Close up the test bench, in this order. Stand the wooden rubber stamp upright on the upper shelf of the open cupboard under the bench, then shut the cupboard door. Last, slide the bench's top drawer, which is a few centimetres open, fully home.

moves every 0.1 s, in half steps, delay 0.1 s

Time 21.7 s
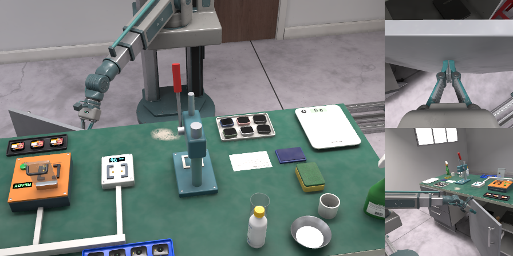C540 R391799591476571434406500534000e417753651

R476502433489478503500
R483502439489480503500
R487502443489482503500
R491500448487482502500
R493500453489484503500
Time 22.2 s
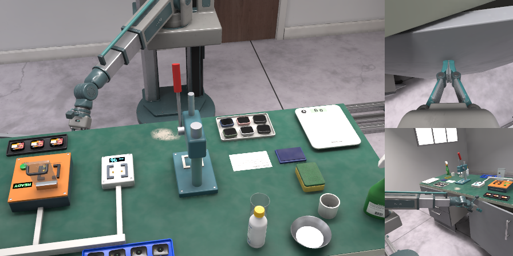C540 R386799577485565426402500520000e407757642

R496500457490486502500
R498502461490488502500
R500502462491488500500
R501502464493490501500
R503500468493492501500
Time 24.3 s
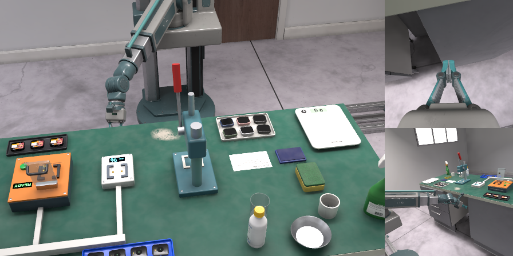C540 R426799589497569427400500504000e436755653

R643498526
R643500526500494500500
R644500527500494500500
R643500528498494499500
R643498528496492498500
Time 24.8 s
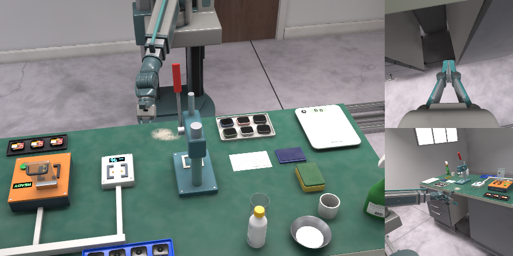C540 R455799594499569428400499501000e459754659

R643498528495492497500
R643498528494492499500
R642498530492492498500
R642498530489492499500
R642498532489492499500
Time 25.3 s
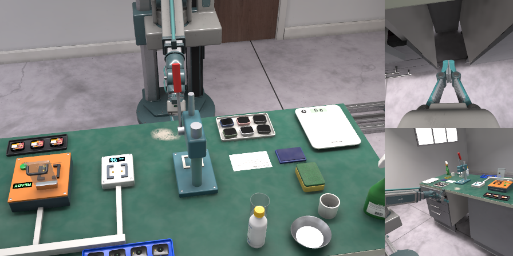C540 R485799600502567426400500497000e481754666

R643498533488492498500
R642496532488492498500
R639496528486492497500
R629498521486492497500
R605500494488492498500
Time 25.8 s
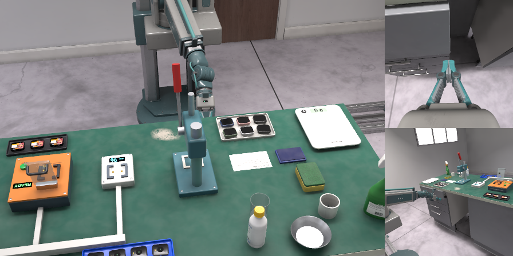C540 R514798606506560420400499492000e502756674

R579500467492494498500
R549500447
R529500441
R515500442
R509500444
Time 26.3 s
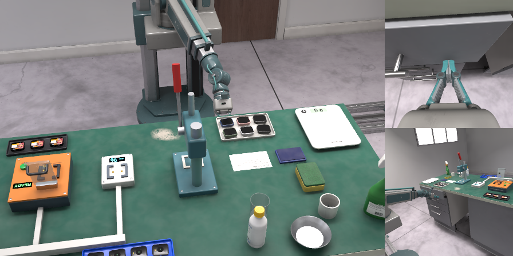C540 R530798600510555417401500488000e514759669

R509500441
R508500446
R506500454
R506500463
R502500479
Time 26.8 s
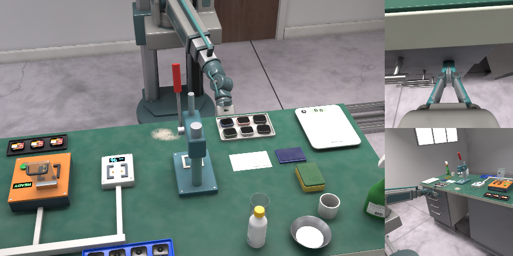C540 R532798590510555417401500488000e516760659

hold
hold
R498496512
R497492535500500500540
R503484567503500499540
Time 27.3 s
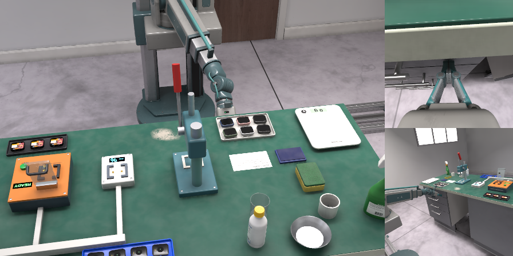C540 R532798588510556417401500488000e517759657

R510478591506500501540
R525474602512500502540
R538470604517500502540
R549468600520500501540
R552468595520500501540
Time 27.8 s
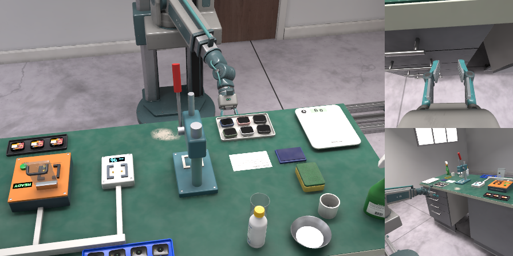C540 R535794605510560421401500488048e518753671

R546474583517500502534
R540480566514500503500
R525488543511500501500
hold
hold
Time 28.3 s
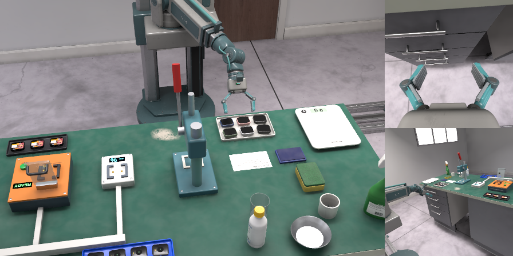C540 R544788621508569428401500488096e525745682

hold
hold
hold
hold
hold
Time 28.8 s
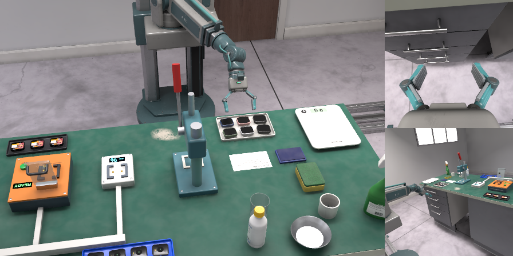C540 R544788622509570429401500488096e525744683

hold
hold
hold
hold
hold
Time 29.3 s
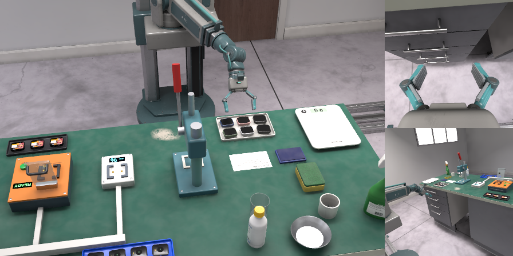C540 R544788622509570429401500488096e525744683

done
